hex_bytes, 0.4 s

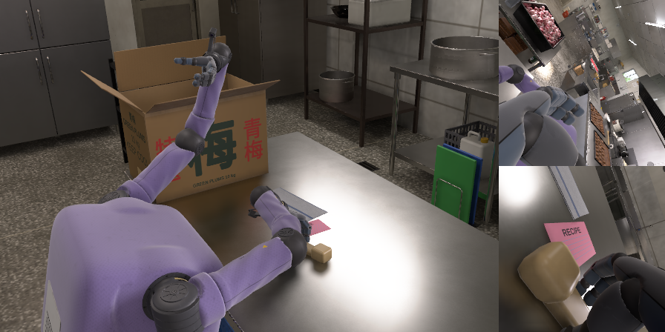R 109 880 1403, 25 93 -28, 75 0 66, 37, tips 17 12 106, 26 65 107, 7 65 107. L -181 334 1412, -76 -12 -63, -56 -36 75, 83, tips 17 11 104, 26 -92 107, 7 -92 107. Camera 901, -2 40 91, 100 5 0

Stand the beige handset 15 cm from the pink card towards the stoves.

800800800800800800C9E81F96079B80071D7AA8007917DD800800800800800800000800800800800800800800800800
